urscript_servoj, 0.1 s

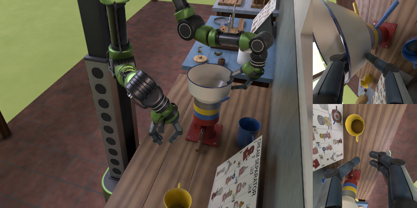R joints 53 -12 127 37 -96 122, 322 -431 357, 0 0 -100, -97 -25 0, 21, tips 0 -20 145, 12 19 146, -12 18 147. L joints -22 25 75 1 -98 -156, 495 9 327, -62 -5 -78, 78 1 -62, 3, tips 0 9 145, 12 -11 147, -12 -12 147. Torso joints 825. Base. Camera 540 -1064 1041, -29 73 -62, 94 34 -3
servoj([0.9265, -0.2133, 2.2147, 0.6447, -1.6683, 2.1380]) # right
rq_move(213) # right
set_thumb([0.000, -0.020, 0.145]) # right
set_index([0.012, 0.019, 0.146]) # right
set_middle([-0.012, 0.018, 0.147]) # right
servoj([-0.3842, 0.4365, 1.3134, 0.0148, -1.7153, -2.7141]) # left
rq_move(248) # left
set_thumb([0.000, 0.009, 0.145]) # left
set_index([0.012, -0.011, 0.147]) # left
set_middle([-0.012, -0.012, 0.147]) # left
set_torso([0.825])
set_base([0.000, 0.000, 0.0000])

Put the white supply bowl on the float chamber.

set_index([0.012, 0.019, 0.147]) # right
servoj([-0.3835, 0.4378, 1.3082, 0.0169, -1.7159, -2.7147]) # left
rq_move(231) # left
set_thumb([0.000, 0.017, 0.145]) # left
set_index([0.012, -0.016, 0.146]) # left
set_middle([-0.012, -0.018, 0.146]) # left
set_base([0.000, 0.000, -0.0003])
